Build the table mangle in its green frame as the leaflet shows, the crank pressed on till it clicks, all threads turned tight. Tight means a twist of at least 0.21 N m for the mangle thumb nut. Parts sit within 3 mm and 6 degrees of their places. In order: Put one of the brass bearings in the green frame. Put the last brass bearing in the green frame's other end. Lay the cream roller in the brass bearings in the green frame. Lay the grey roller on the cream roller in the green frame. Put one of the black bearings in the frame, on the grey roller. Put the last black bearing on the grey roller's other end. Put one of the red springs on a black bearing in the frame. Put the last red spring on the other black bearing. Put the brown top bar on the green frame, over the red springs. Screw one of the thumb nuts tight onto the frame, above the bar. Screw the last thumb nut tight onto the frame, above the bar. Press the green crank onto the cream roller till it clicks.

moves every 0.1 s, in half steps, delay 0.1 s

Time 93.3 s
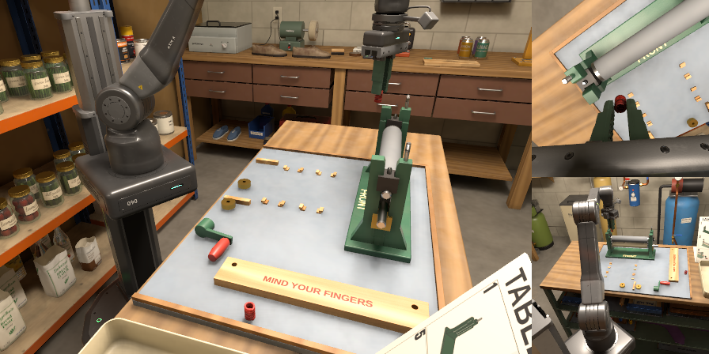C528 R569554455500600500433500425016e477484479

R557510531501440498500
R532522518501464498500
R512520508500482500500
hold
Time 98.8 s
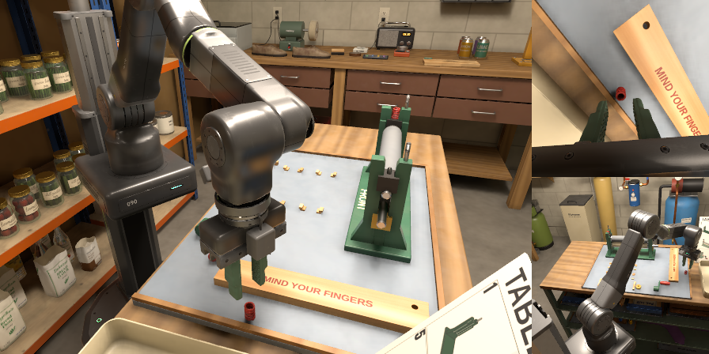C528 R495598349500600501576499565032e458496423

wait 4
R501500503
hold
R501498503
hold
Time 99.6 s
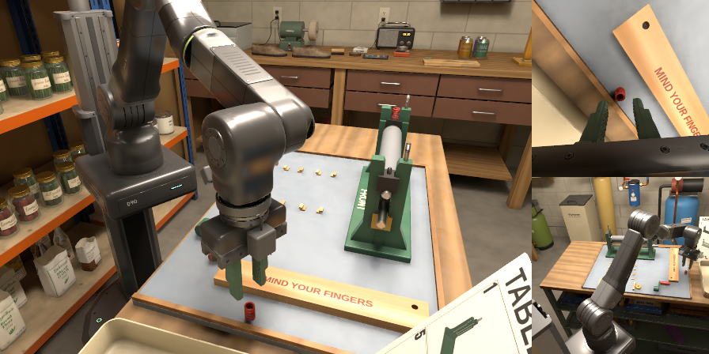C528 R495598349500600501576499565032e459496423

hold
R497520501
R498540499497500501500
R500546500
R499536502
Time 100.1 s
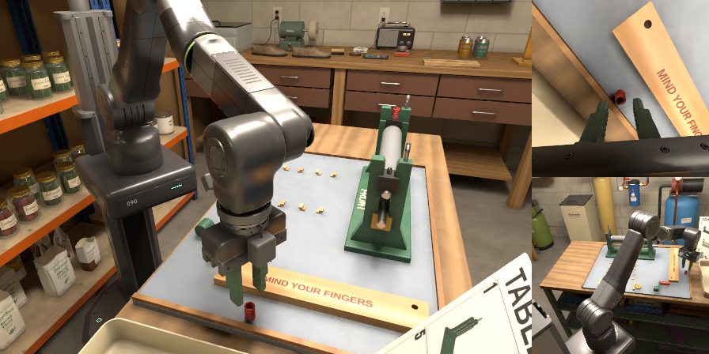C528 R495602349500600500576500565032e460497421

R497520501
hold
R499498502
hold
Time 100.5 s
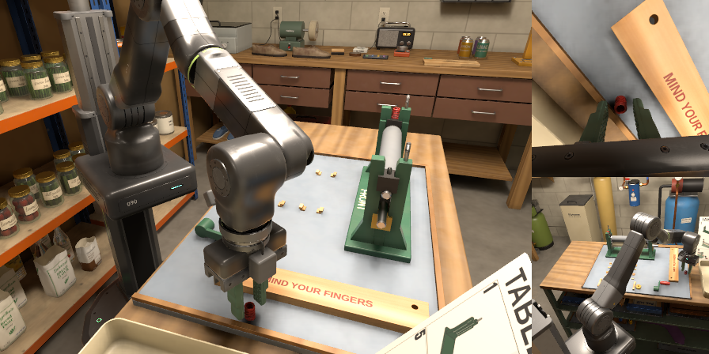C528 R495608349500600499576501565032e461500420

R499498502500500500482
hold
hold
hold
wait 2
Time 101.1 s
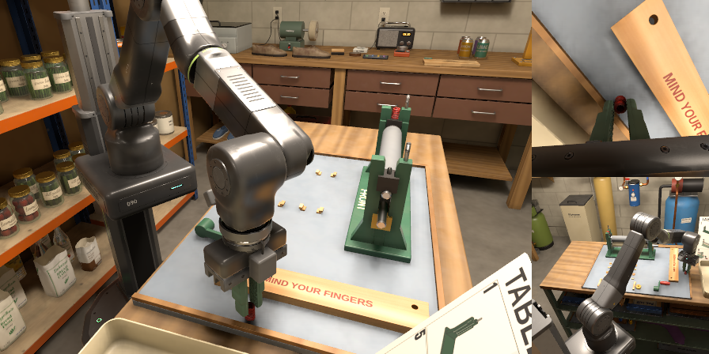C528 R495608349500600500576501565016e461500420

R499494502
R499480502
R501462503500498500500
R515440512500496500500
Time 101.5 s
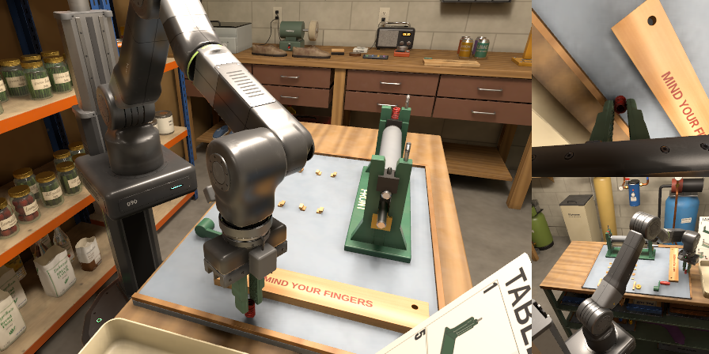C528 R495605349500600500576501566016e461499421

R532426524500492500500
R554422540500486500500
R569426550500482500500
R578430555500480500500
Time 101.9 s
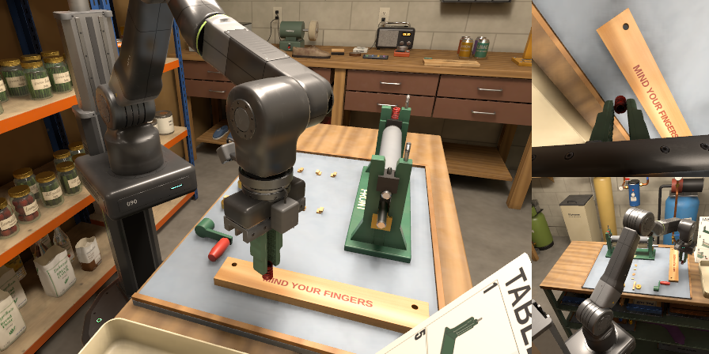C528 R504590355500600500570501571016e461493427

R582436557502480501500
R582438557502480501500
R582438557501480498500
R581436559501478498500
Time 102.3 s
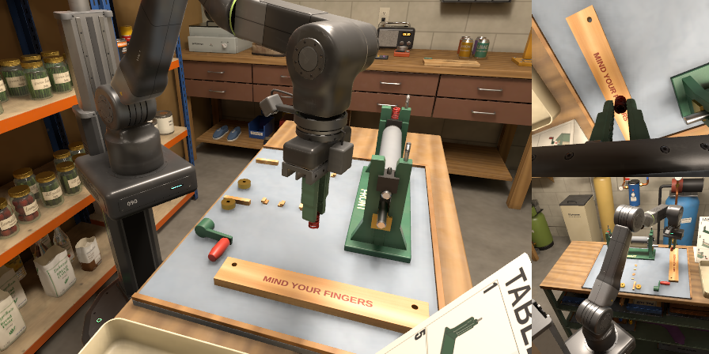C528 R525574369500600500557500582016e467491438

R581438559500478500500
R581440559500480500500
R582440557501480498500
R578446555501480498500
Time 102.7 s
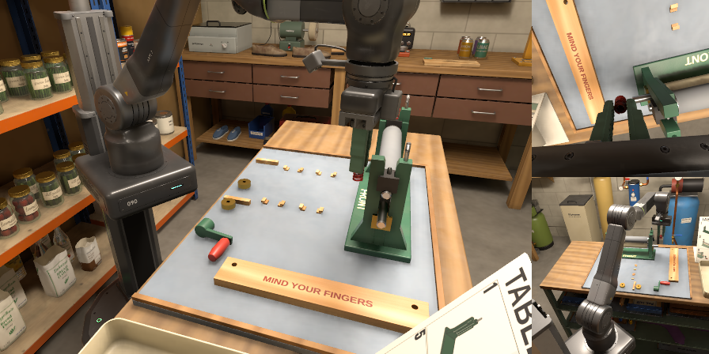C528 R541562380500600500544500590016e473492443

R571460551500482500500
R550486537500486500500
R529508521
R509510510503496499500
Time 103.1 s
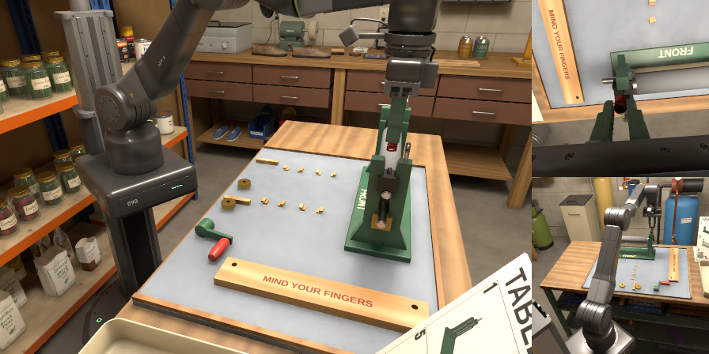C528 R555556389500600500533501594016e481497447

hold
hold
hold
hold
R494500498
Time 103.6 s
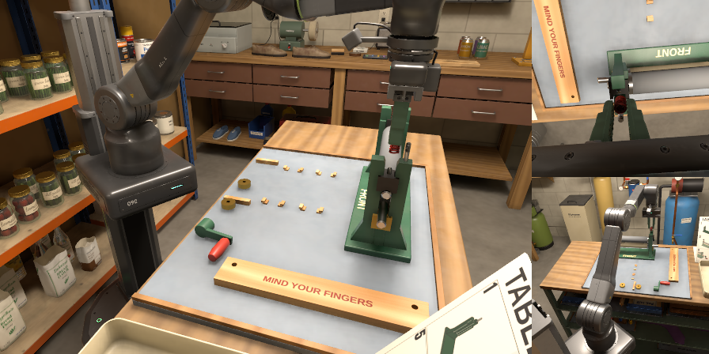C528 R556557390500600501532499595016e482498447

hold
R494498498
hold
hold
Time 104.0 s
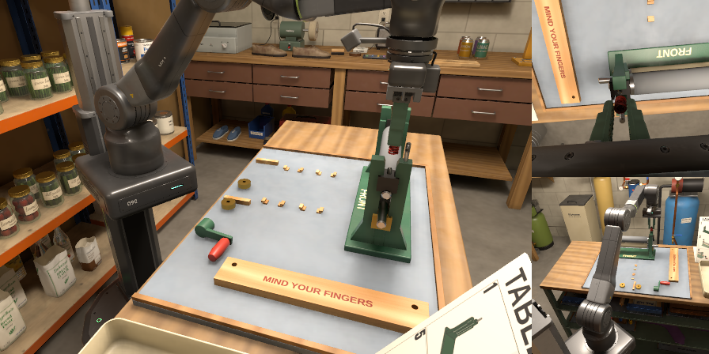C528 R555557390500600501532499595016e482498447

hold
R497508501498502499500
R499518502
R499524502498500499500
R497526501
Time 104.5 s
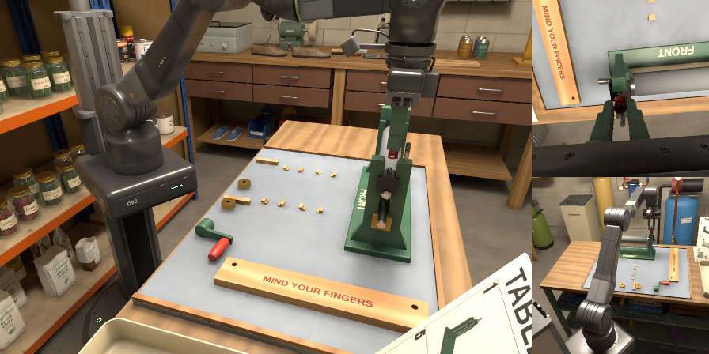C528 R555561390500600500533500594016e482498447

R496522501
R496516501
R497514501
R497514501
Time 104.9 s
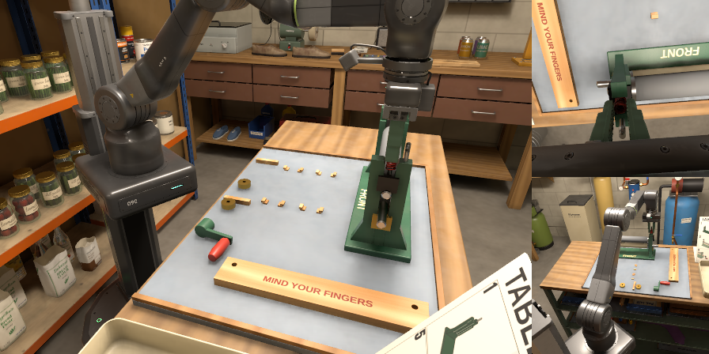C528 R555565390500600499533501594016e482498447

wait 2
R496500501
hold
R496500501500500500540
R496500501500500500540
R496500501500500500540
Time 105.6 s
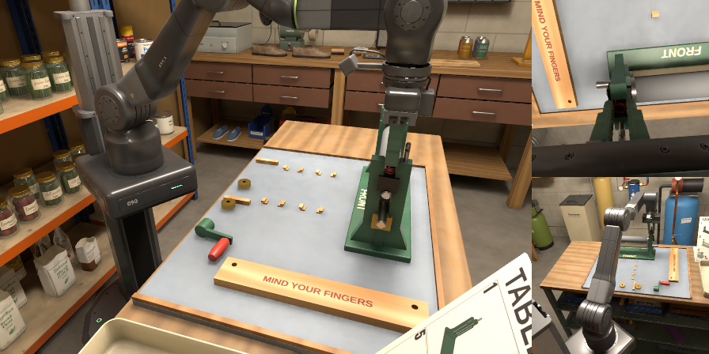C528 R555567390500600499533501594016e482498447

R496500501500500500540
R497496501500500500530
hold
hold
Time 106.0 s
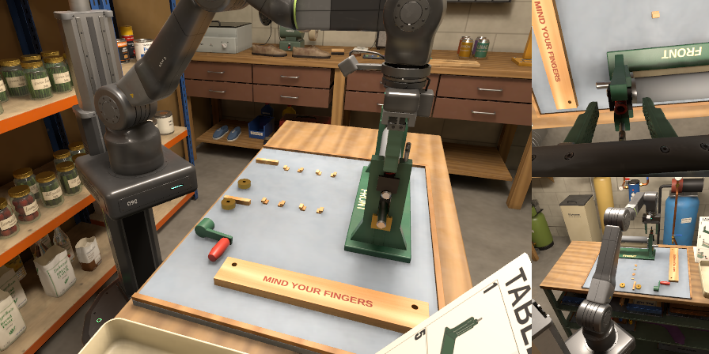C528 R555567390500600499533501594056e482498447

hold
R498496499
R498480499
R492460497
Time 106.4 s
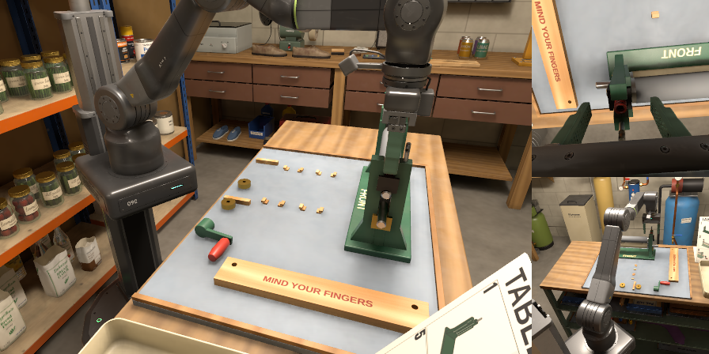C528 R555566390500600499533501594076e482498447

R478444484
R459442466
R437468446
R421500429502500501500
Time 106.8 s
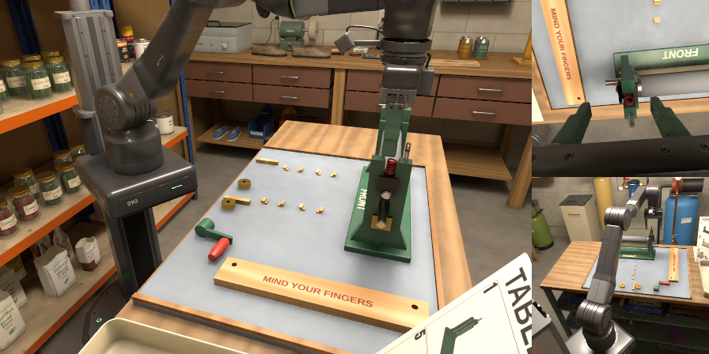C528 R551556386500600499533501594076e479496446

R413520422
R416532426
R422548434
R430564439
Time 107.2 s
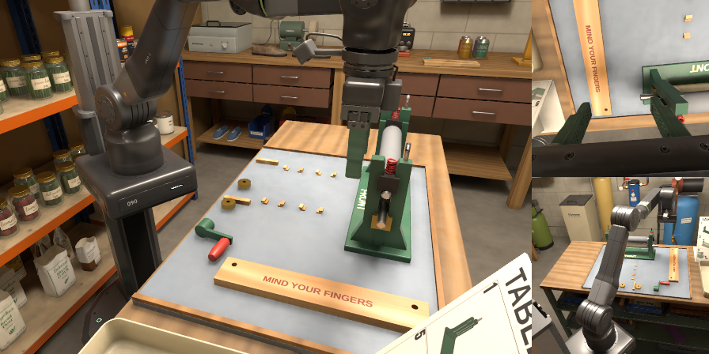C528 R532561368500600500533500594076e470493437

R448578454
R465584473
R482570490
R492546497
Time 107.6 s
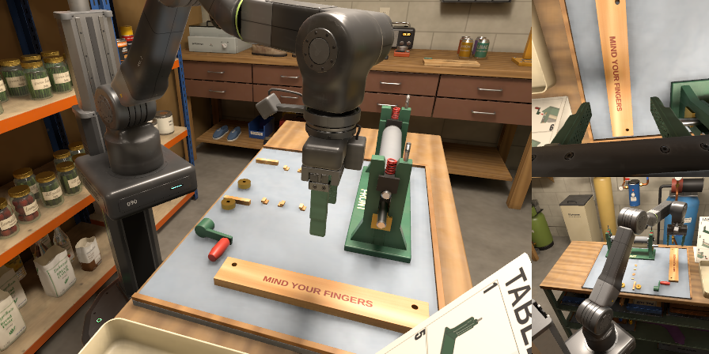C528 R522578359500600500533500595076e468496431

R499522502
R499506502
hold
hold
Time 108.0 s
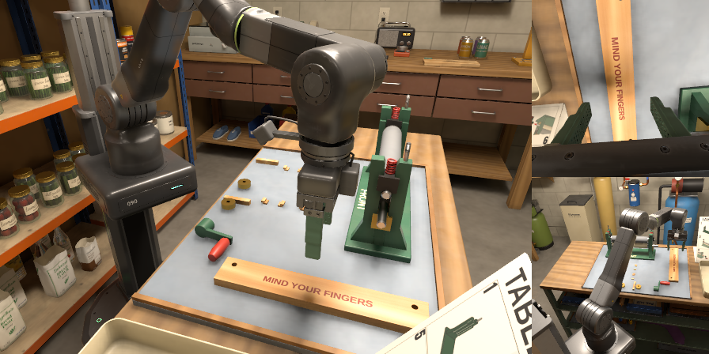C528 R522583359500600500533500594076e469497431

hold
hold
R501498503
hold
R499498502
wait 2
R497520501500502500500
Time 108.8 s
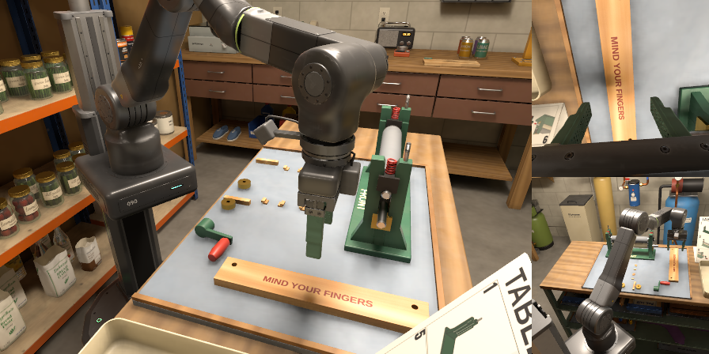C528 R522583359500600500533500594076e469497431

R497544501
R498568499
R498582499
R498586499
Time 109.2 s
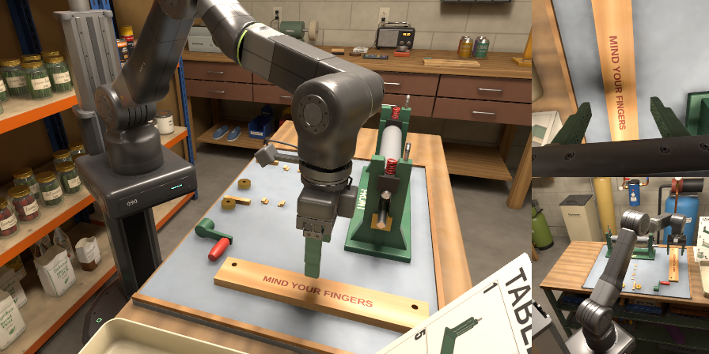C528 R522594359500600500534500594076e471500429

R497578501
R497560501
R497540501
R497518501
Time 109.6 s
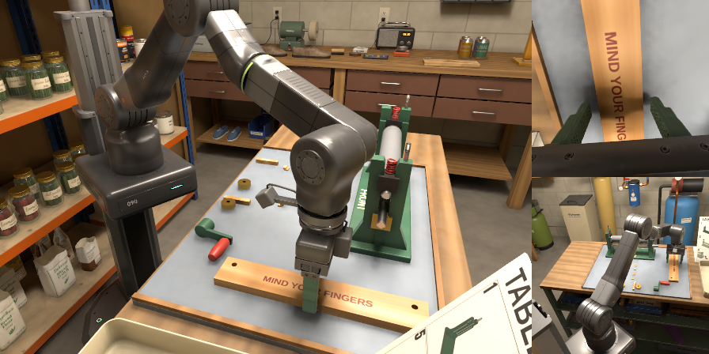C528 R522610359500600500534500594076e474506426

hold
R499498502
hold
R499498502500500500472
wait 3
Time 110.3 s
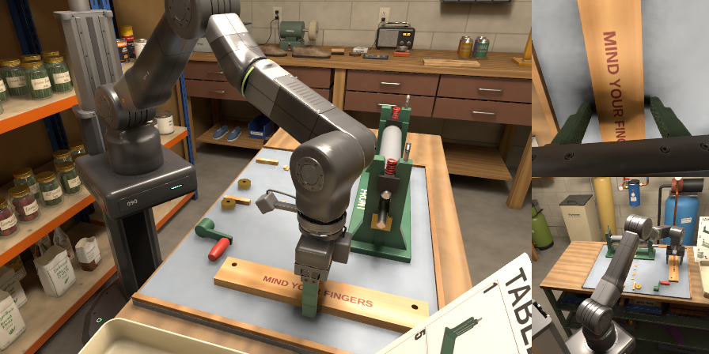C528 R522611359500600500534500594076e475507425

hold
hold
R498496499
R498480499
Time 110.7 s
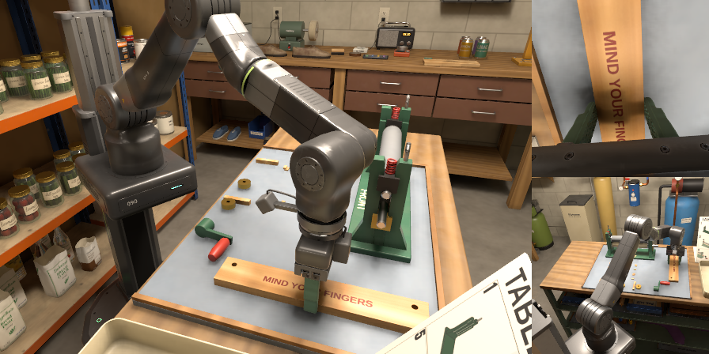C528 R522611359500600500534500594058e475507425

R499456502
R501424504498502499500
R502400507500504500500
R508386513500508500500
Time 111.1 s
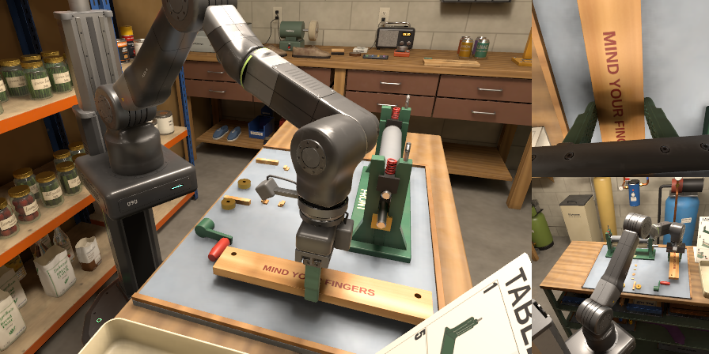C528 R522603359500600500534500594058e473503427

R515382522500514500500
R522382533500522500500
R529388544501530498500
R539398556501538498500
